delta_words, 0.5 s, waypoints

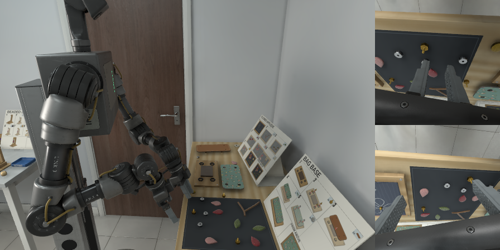R -74 578 673, 37 93 9, -25 0 97, 110. L -6 633 830, 42 90 -13, 29 0 96, 27. Base. Camera 714, -1 34 94, 100 2 0

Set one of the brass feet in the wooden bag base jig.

R right 0 L right 15 down 31 near 34 cw 2 tipright 1
